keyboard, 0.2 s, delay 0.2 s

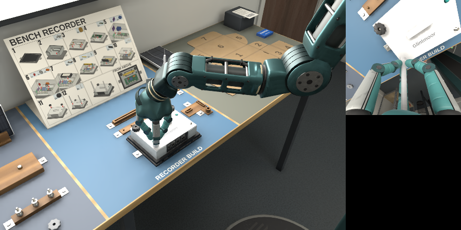R -45 595 603, 0 100 0, 93 0 -36, 8, tips 0 -12 153, 12 7 153, -10 6 154. Base. Camera 1486, 0 65 76, 100 -1 0

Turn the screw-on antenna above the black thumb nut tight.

> e5 x8 thumb 0 3 -2 index -3 -2 -2 middle 3 -2 -2
